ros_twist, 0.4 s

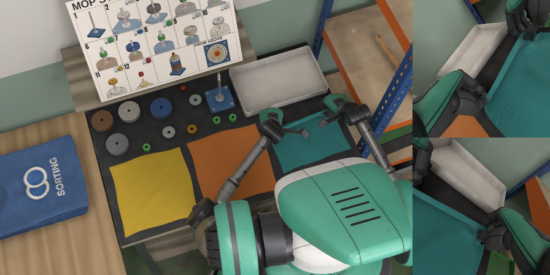R 522 -193 23, 0 0 -100, 98 20 0, 0, tips 19 56 118, 21 69 125, 4 55 125, -13 60 122, -28 62 110. L 497 -4 24, -1 -1 -100, -97 24 0, 0, tips 16 -44 123, 22 -56 127, 4 -57 124, -13 -53 122, -28 -55 110. Base. Camera -261 254 1709, 41 -1 -91, -12 -99 -4

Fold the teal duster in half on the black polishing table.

right_twist: {linear: {x: -0.004, y: 0.000, z: 0.014}, angular: {x: -0.02, y: -0.01, z: 0.00}}
right_gripper: {position: 0.079}
right_thumb: {thumb_x: -0.005, thumb_y: -0.151, thumb_z: 0.020}
right_index: {index_x: 0.000, index_y: 0.082, index_z: 0.005}
right_middle: {middle_x: 0.000, middle_y: 0.091, middle_z: 0.005}
right_ring: {ring_x: 0.000, ring_y: 0.064, ring_z: -0.003}
right_little: {little_x: 0.004, little_y: 0.067, little_z: -0.010}
left_twist: {linear: {x: -0.005, y: 0.001, z: 0.015}, angular: {x: 0.00, y: 0.00, z: 0.00}}
left_gripper: {position: 0.080}
left_thumb: {thumb_x: -0.005, thumb_y: 0.149, thumb_z: 0.022}
left_index: {index_x: 0.003, index_y: -0.121, index_z: 0.007}
left_middle: {middle_x: -0.001, middle_y: -0.086, middle_z: 0.004}
left_ring: {ring_x: 0.002, ring_y: -0.069, ring_z: -0.001}
left_little: {little_x: 0.003, little_y: -0.074, little_z: -0.008}
cmd_vel: {linear: {x: 0.000, y: 0.000}, angular: {z: 0.000}}
